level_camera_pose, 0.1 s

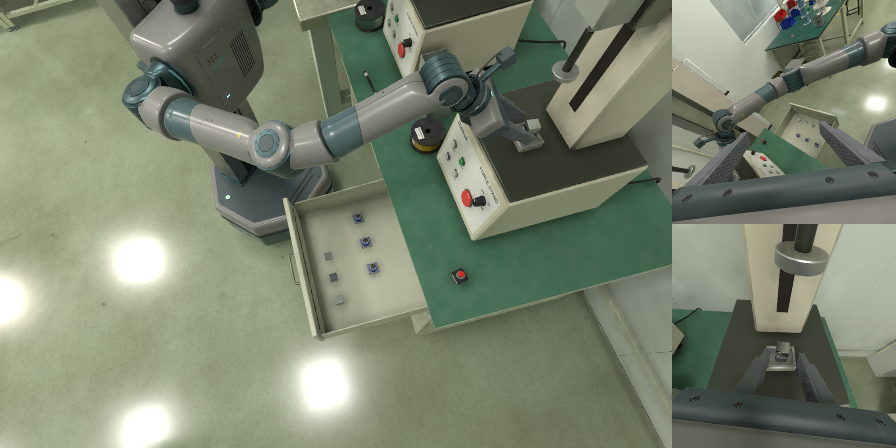R 319 683 483, 74 67 7, 10 -1 -100, 50. L -3 479 743, -19 56 -80, -78 41 48, 128. Camera 1721, -10 92 38, 99 11 0
R580671371574567507510499400050 L499620436481556420422541548128

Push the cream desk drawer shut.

R567668366573568507509500400050 L499620436481557420422541548128
